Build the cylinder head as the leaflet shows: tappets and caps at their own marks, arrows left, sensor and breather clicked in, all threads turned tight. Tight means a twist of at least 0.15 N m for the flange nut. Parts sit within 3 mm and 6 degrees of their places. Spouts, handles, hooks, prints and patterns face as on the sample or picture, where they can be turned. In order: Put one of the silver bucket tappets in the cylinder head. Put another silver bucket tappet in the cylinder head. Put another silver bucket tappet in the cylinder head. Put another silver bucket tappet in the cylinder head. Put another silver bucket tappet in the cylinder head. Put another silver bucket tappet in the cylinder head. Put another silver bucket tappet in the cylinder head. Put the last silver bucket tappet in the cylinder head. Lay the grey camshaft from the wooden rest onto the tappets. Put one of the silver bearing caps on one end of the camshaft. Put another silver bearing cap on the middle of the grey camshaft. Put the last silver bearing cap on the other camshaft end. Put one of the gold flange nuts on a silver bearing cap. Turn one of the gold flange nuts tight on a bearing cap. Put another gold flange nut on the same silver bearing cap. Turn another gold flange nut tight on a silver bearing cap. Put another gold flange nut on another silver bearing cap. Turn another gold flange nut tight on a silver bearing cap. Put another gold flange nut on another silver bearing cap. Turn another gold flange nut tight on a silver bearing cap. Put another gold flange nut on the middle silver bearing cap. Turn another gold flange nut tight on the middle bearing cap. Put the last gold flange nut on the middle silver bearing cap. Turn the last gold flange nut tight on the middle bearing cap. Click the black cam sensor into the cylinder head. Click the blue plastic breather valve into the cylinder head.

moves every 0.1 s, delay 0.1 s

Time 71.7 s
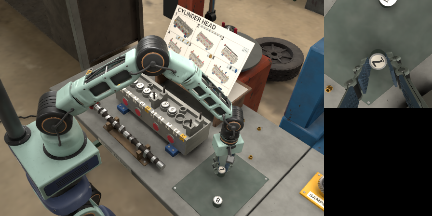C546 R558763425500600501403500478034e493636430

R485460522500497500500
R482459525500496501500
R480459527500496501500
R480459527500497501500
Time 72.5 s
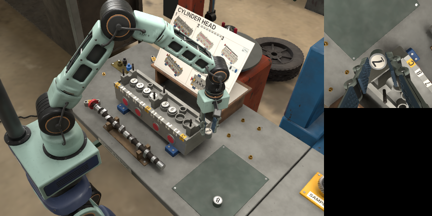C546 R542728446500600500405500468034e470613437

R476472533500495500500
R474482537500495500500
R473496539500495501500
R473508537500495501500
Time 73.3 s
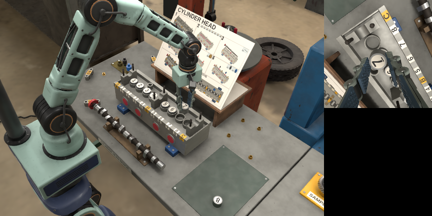C546 R521726474500600500410500455034e456606444

R494524509
R497515505500499500500
R498506501
hold
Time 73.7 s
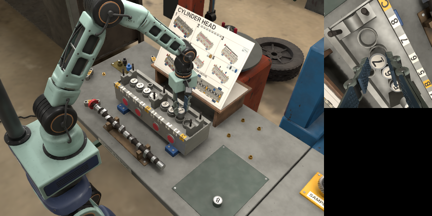C546 R518737478499600500411499454034e459610448

hold
hold
R500502500500499500500
R500505500
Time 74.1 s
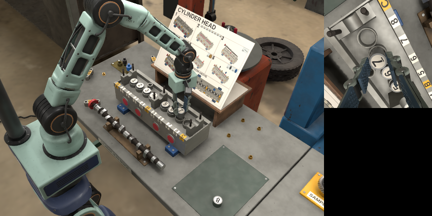C546 R518737478500600500411500454034e459610448

R500507500500499500500
R500508500
R500509499
R500509499
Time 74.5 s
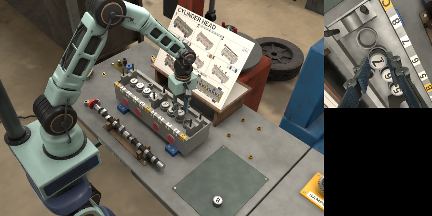C546 R518740478499600500412499452034e461611449

R500508500
R500507500
R500505500
hold
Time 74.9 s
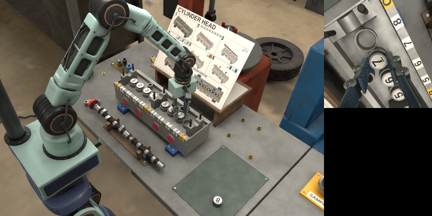C546 R518744478499600500412500452034e463612450

R500501500
R500500500
hold
hold
R500500500500500500510
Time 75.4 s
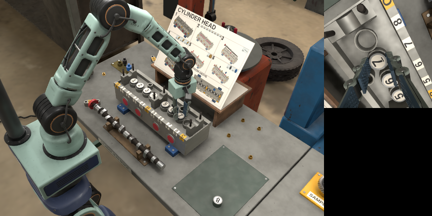C546 R518744478500600500412500452034e463613450

hold
hold
hold
R500496500
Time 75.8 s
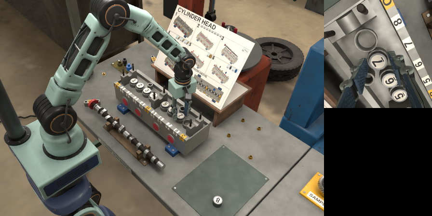C546 R518744478500600500412500452044e463613450

R500490499
R502480495500499500500
R504469490500498500500e487487489
R508462482500497500500e485485484
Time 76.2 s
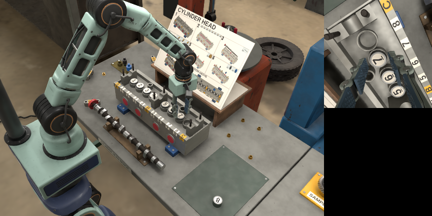C546 R519738477500600500413500451044e461611449

R511463472500496500500e488487480
R515471462500494500500e494490479
R518481456500493501500
R519493454500493501500
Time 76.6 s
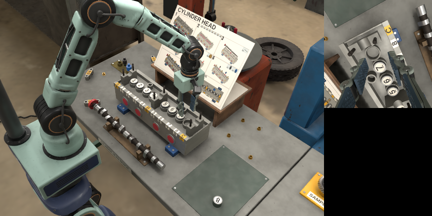C546 R524724463500600500416500445044e456605440

R519505453500493500500
R519514454500493500500
R518522456499493500500
R517527457499494500500
